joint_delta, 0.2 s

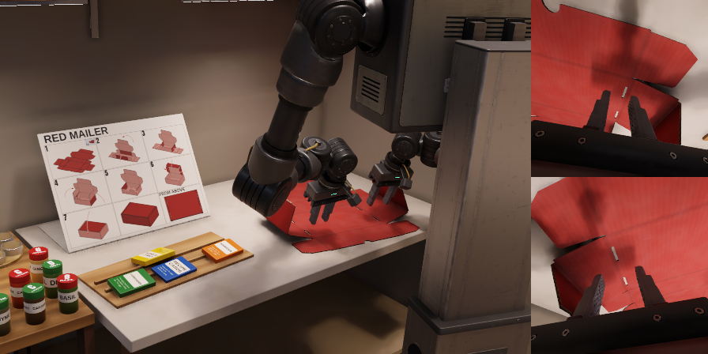R joints 10 6 -21 92 -31 -75 45, 507 -127 61, 35 11 -93, -15 99 6, 46. L joints 14 15 -49 99 -32 -83 94, 430 87 58, 37 2 -93, -19 98 -6, 28. Torso joints 926. Base. Camera -1029 741 741, 89 -30 -34, -31 -95 5

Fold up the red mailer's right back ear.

R580488461399555529503500 L552485489432514528487498 B500500500
